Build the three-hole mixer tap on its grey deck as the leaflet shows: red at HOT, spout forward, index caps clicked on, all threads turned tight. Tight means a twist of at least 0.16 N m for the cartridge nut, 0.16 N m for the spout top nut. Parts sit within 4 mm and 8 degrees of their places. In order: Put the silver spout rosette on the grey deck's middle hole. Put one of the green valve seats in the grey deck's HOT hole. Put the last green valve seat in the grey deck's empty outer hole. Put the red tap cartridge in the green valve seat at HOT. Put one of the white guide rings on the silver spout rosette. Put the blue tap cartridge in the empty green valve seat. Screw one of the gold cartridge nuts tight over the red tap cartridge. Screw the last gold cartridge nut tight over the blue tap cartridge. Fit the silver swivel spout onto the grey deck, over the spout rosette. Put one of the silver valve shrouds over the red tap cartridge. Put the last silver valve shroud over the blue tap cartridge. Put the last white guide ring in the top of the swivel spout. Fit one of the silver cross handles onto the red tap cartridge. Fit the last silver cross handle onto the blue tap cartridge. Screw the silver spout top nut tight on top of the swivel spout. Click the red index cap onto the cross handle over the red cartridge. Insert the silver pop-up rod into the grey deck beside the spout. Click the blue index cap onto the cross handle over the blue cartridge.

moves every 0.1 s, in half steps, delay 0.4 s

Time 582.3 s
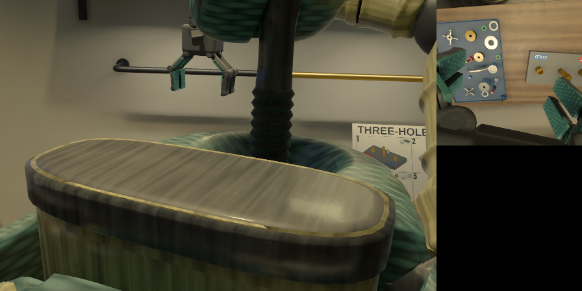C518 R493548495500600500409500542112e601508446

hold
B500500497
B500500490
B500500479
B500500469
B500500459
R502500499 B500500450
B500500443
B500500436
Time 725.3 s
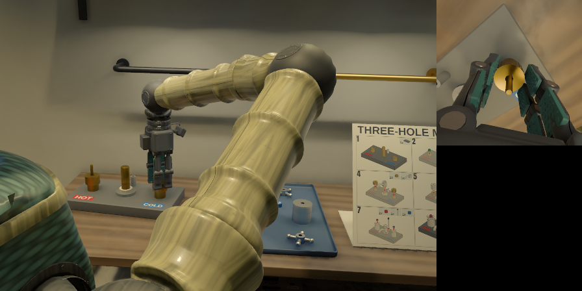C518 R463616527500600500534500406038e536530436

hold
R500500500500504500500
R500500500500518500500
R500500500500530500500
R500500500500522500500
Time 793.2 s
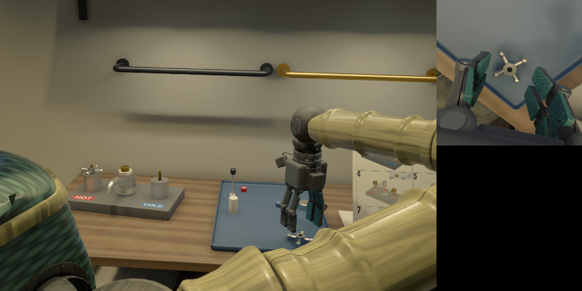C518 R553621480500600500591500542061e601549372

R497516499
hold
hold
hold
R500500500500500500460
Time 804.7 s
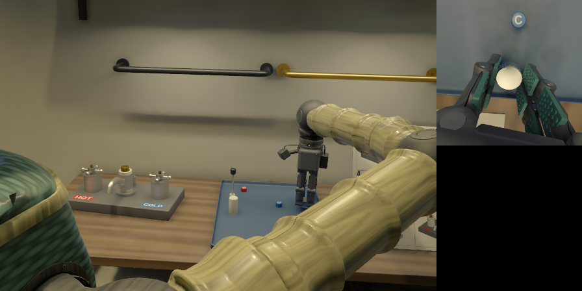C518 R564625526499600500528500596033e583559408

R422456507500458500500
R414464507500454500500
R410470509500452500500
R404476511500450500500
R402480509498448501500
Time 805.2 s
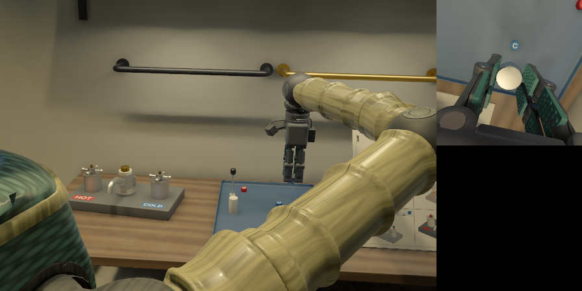C518 R552608527500600500506500600033e579551410

R398486509498446501500e462502538
R396490511500446500500
R394494512500444500500
R394494510500442500500
R391496509501442502500
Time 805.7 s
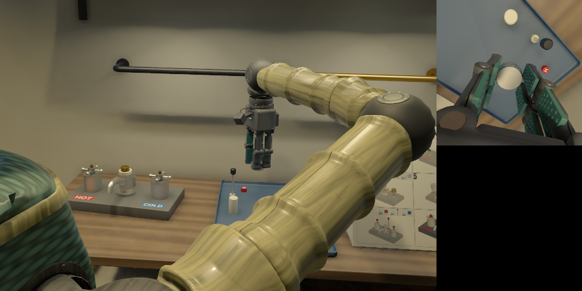C518 R528601530500600500460500592033e571547418

R392496511501442502500
R392496511500442500500
R392496511500444500500
R392496511500444500500
R392496511501442502500
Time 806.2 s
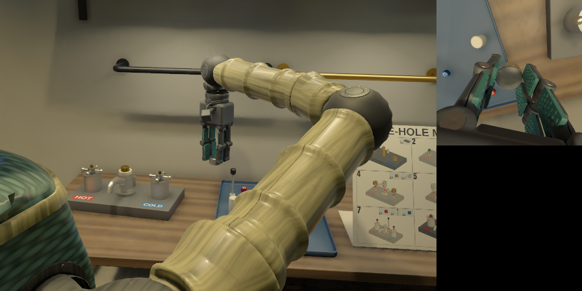C518 R499599533500600500419500558033e558547429

R392496511503442501500
R394496510502442499500
R394496510500442500500
R396496511500444500500
R406498508502450499500
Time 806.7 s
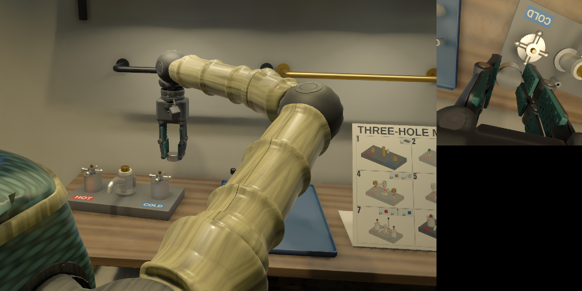C518 R469598536500600499400500507033e540548440

R424498506503460501500
R449498504501474502500
R472498503501484502500
hold
R497498499
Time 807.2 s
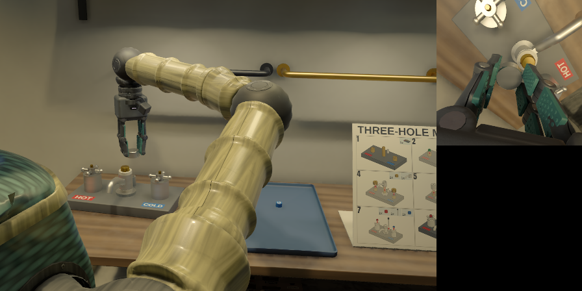C518 R441597539501600500411500455033e520549449

hold
hold
hold
R508502491
R515506482
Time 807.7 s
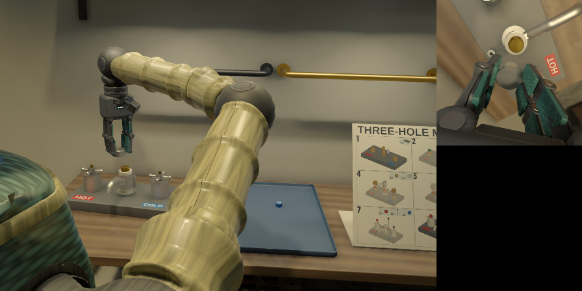C518 R433597540500600500418500443033e514550451

R522510470
R525514462
R520518472
R510520486
R501518496497500499500
R500512500
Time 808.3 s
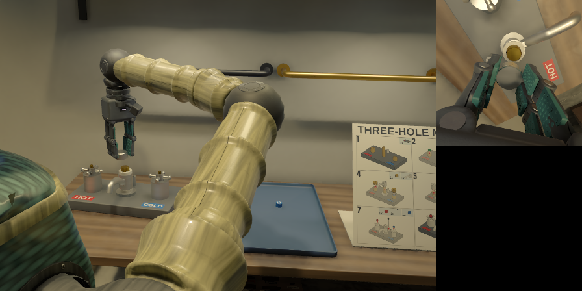C518 R436598536500600501418500443033e519550450

R500508500
R500508500
hold
hold
R500502500500526500500
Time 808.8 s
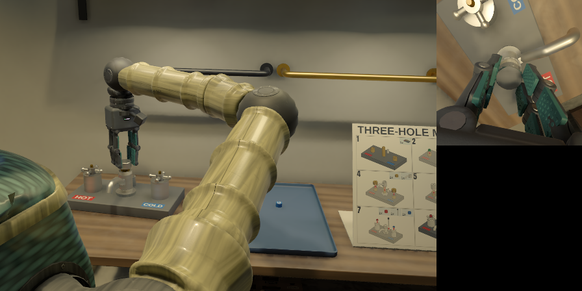C518 R439603532500600500418500443033e524552448

R500500500500556500504
R500500500500580500500
R500500500500596500500e499492498
R502500499500602500500
R502502499500604500500
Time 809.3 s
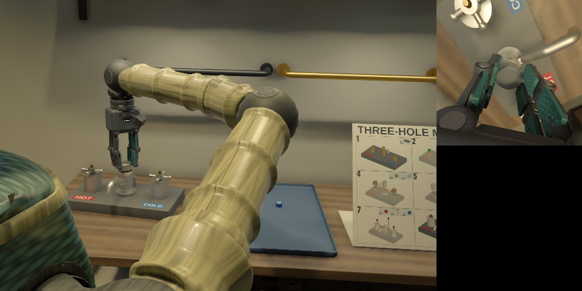C518 R439604532500600500413500450033e525552448

R502502499500606500500
R500502500500604500500
R500502500500604500500
R502502499500604500500
R502502499500604500500
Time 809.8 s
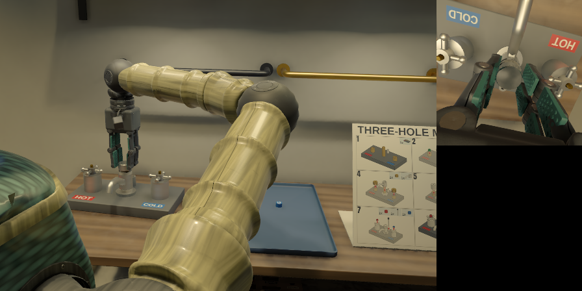C518 R439604532500600500406500535033e524548448

R502502499499604498500
R502502499499606498500
R502502499500604500500
R502502499500602500500
R502502499498604501500
